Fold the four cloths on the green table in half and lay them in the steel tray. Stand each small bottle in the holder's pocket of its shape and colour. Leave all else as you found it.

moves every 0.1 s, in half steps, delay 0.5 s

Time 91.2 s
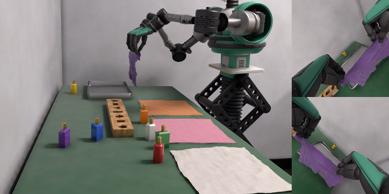C514 R484533664490599494408489461000t515543625i522555627m504551627r488547622l472549609e558540723 L493533619489599502599511498000t513460624i522452625m502452626r488453622l472450609e562493541

hold
hold
hold
hold
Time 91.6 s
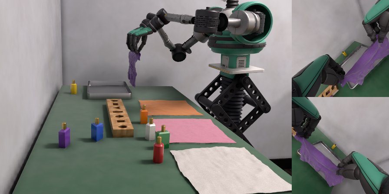C514 R484533664490599494408489461000t515543625i522555627m504551627r488547622l472549609e558540723 L493533619489599502599511498000t513460624i522452625m502452626r488453622l472450609e562493541

hold
hold
hold
hold
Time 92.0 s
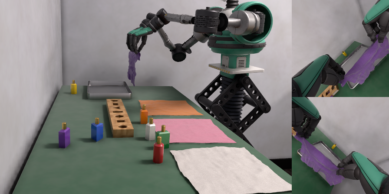C514 R484533664490599494408489461000t515543625i522555627m504551627r488547622l472549609e558540723 L493533619489599502599511497000t513460624i522452625m502452626r488453622l472450609e562493541

hold
hold
hold
hold
